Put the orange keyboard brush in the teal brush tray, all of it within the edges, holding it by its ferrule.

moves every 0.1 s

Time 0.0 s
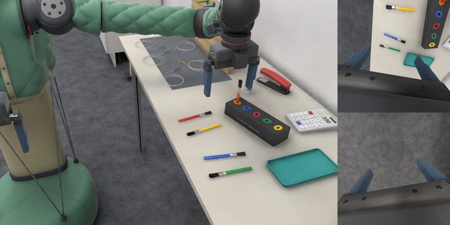C536 R411613366500600500595500532110e298610349 L538611427500600500595500532110e532607542

R499500501 L498500501
L499501504499498498500e500498502
L499503508499494496496e500480512
L499505513498490493500e498468524
L500506516497488491494e495462529
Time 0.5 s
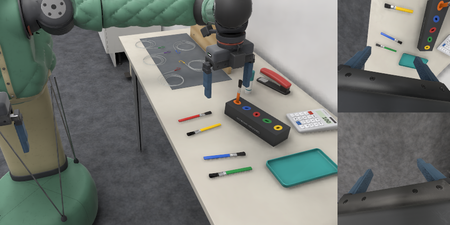C536 R411613366500600500595500532110e298610349 L538612430508600499591494542100e531597550

L500507517496486490500
L500508518496485490491
L500508519496485490500
L500508518496485490491
L500508518496485489500
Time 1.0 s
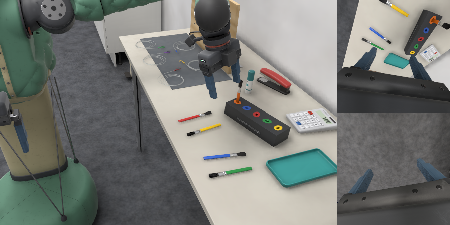C536 R411613366500600500595500532110e298610349 L539617439527596497573481565082e525569567

L500509518496485489490
L500509519496485489500
L500508518497485490490
L501508518497485490500
L501509518497485489490
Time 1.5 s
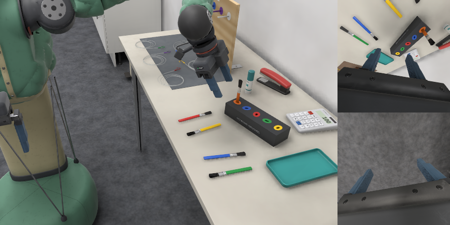C536 R411613366500600500595500532110e298610349 L540622449546589502547474584053e520556573

L501508517497485489500
L502508517497485490493
L502509517496485490500
L502509517497485489495
L502508516497485489500
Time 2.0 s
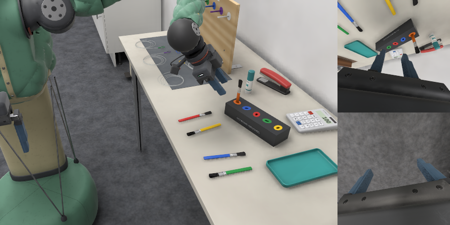C536 R411613366500600500595500532110e298610349 L541626457561579512516473595040e518552573

L503508516497485489500
L503509516497485489500
L503508515497485489500
L504508514497485489500
L504508514497485490497
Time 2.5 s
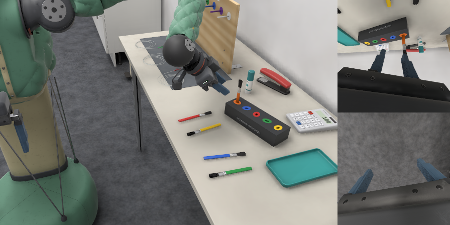C536 R411613366500600500595500532110e298610349 L544631465570567526484479597040e520555571

L505508514497485490497
L506508513497485489500
L506508511497485489500
L506507511496485489500
L506506510497486490500
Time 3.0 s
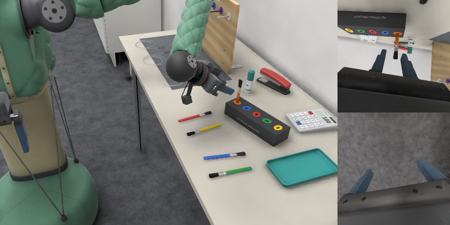C536 R411613366500600500595500532110e298610349 L548635471572555542455492589037e524563567

L506506509497487491500e507518489
L505505507498489492500e506507486
L504504505499492494500e505499486
L502502503499495496500e503496487
L500501502
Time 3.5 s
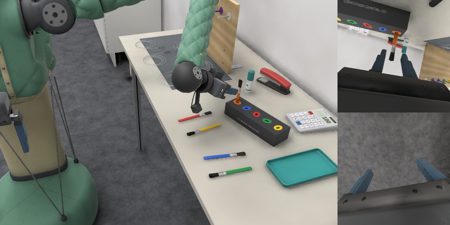C536 R411613366500600500595500532110e298610349 L550638474570548552441500581037e525563561

hold
hold
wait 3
L498500501
hold
hold
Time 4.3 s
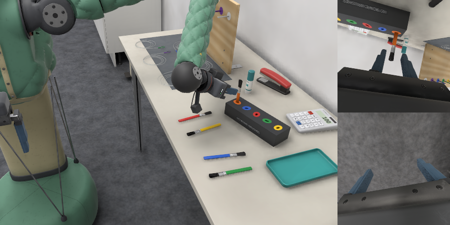C536 R411613366500600500595500532110e298610349 L550638474570548552441500581037e525562561

L499500502
L505503506e500495497
L511507510500499500496e498483493
L515510512e497478490
L515510512500500500497e497479490
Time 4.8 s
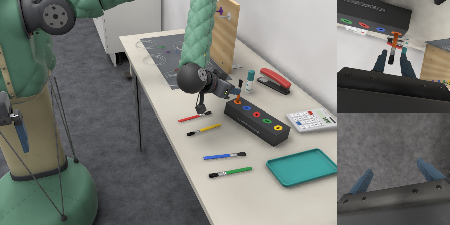C536 R411613366500600500595500532110e298610349 L555640477570548553440500580033e524554559

L511508510e498487493
L508506508
L504503505
hold
hold
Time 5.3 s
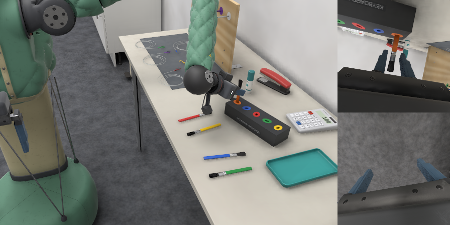C536 R411613366500600500595500532110e298610349 L559643481570548553440500580030e522548558

L499500500499500499470
hold
L499500501500500500500
hold
hold
hold
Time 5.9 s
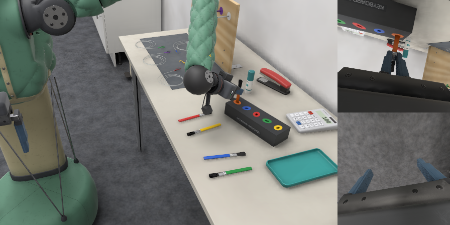C536 R411613366500600500595500532110e298610349 L559643480570548552440500580012e522548558

L498489501
L498477501
L498467501
L500465499e490473497
L506470490498499503500e492473489
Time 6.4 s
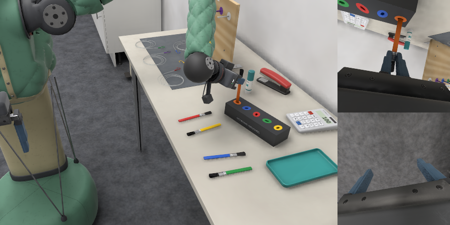C536 R411613366500600500595500532110e298610349 L559633480570548552440500580012e518539560

L511478480496499506500e499490491
R499501500 L515487475493500510500e506512499
L518491474490501513500e508520504
L518494473489501514500e510525504
L517496472488501514500e513532498
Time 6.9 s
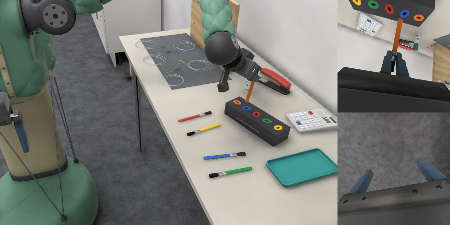C536 R411613366500600500595500532110e298610349 L568624467559568545440499580012e519540560

L517499470488500515500e515537496
L517500471489500515500
L518501471489501515500
L518502472489501515500
L516503474489500514500e514538483
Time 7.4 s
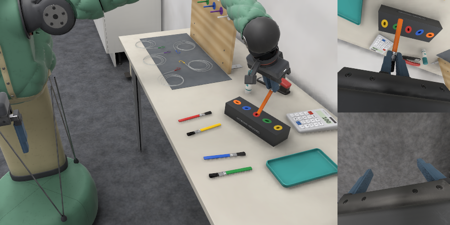C536 R411613366500600500595500532110e298610349 L578624450536589528441499580012e526560557

L514504478490500512500e509519482
L513504478490500512500e504493477
L513506477490501512500e501475471
L514506474489501513500e501476469
L515508473489500513500e503487467
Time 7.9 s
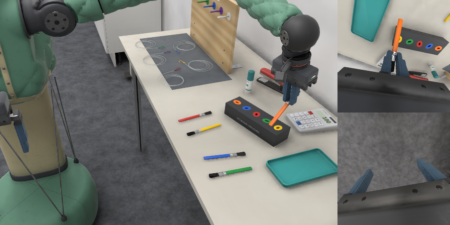C536 R411613366500600500595500532110e298610349 L587627437512599510441499581012e528560548

L516511474489500514500
L515513476489500514500
L514513476489500513500
L512516477490500513500
L511519479490500513500e502497455
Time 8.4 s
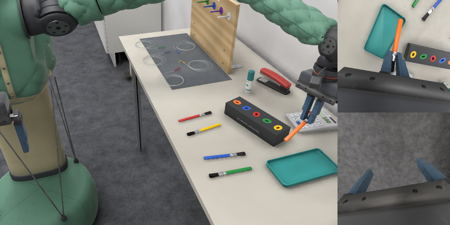C536 R411613366500600500595500532110e298610349 L595633425489599493441499581012e531560532

L510521481490501512500e502502456
L508521483490501512500e503512459
L506522488491500511500
L503518493493499509500
L500510497496500505500
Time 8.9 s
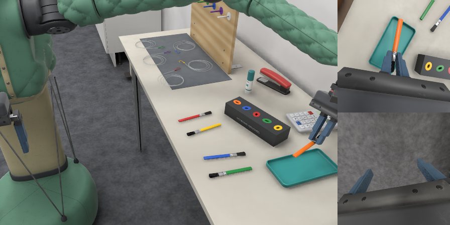C536 R411613366500600500595500532110e298610349 L600644416467591477442499581012e532565518

L498503499
hold
hold
hold
hold
hold
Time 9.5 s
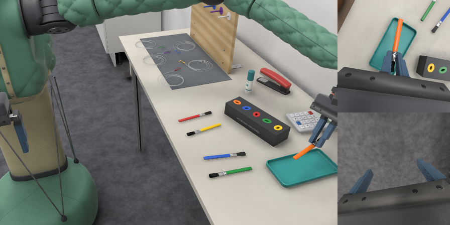C536 R411613366500600500595500532110e298610349 L601646415464590475442500581012e532566517

L498498502
hold
hold
hold
L499508502
L499517502499500500500
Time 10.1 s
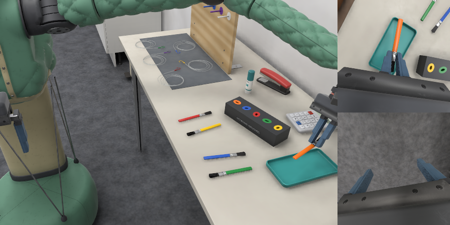C536 R411613366500600500595500532110e298610349 L601647415464590475442500581012e532566516

L499526502499500501500
L499530502
L498528501499500500500
L498522501
L498515502
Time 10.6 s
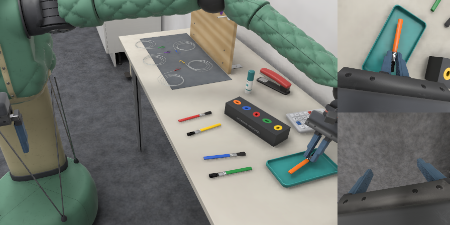C536 R411613366500600500595500532110e298610349 L601662416463589474442500581012e533572514

L498510502
hold
L499501501
hold
hold
L498499501500500500520
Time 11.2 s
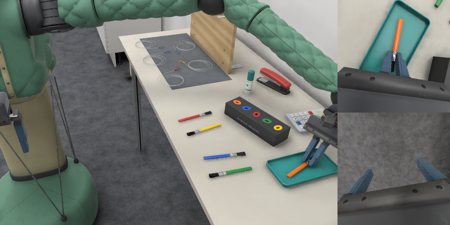C536 R411613366500600500595500532110e298610349 L601665416463589473442500581012e533573513

hold
hold
hold
L499498501
L500491502
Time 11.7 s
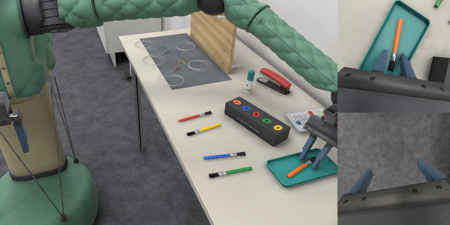C536 R411613366500600500595500532110e298610349 L601665416463589473442500581032e533573513

L501482503
L502473504
L502467504
L503463505
L503464505
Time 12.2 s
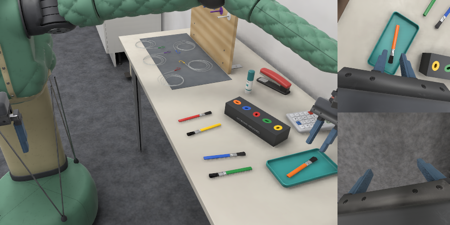C536 R411613366500600500595500532110e297610349 L603649417463589473442501581032e533569516

L502470504
L501476503
L500486503
hold
hold
hold
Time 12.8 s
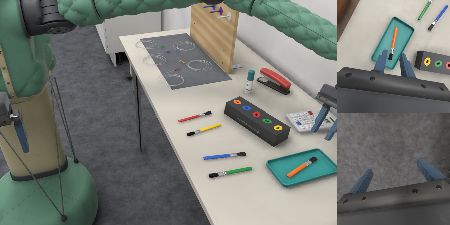C536 R411613366500600500595500532110e298610349 L604641418463589473442500581032e532566518

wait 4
L498499500
hold
hold
L498499502
hold
hold
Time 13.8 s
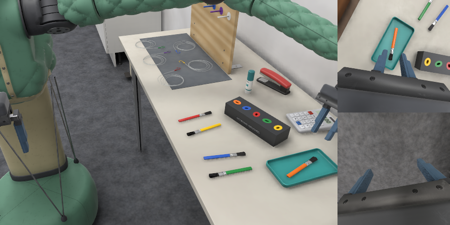C536 R411613366500600500595500532110e298610349 L604641418463589473442500581032e532566518

hold
hold
hold
hold
hold
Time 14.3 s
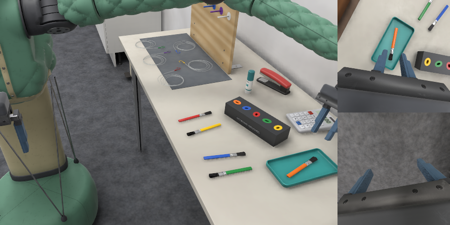C536 R411613366500600500595500532110e298610349 L604641418463589473442500581032e532566518

hold
hold
hold
hold
hold
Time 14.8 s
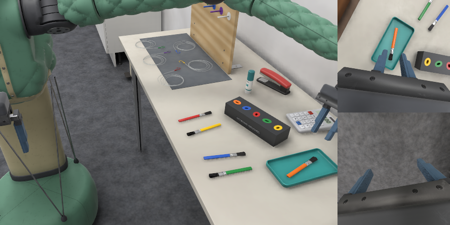C536 R411613366500600500595500532110e298610349 L604641418463589473442500581032e532566518

done
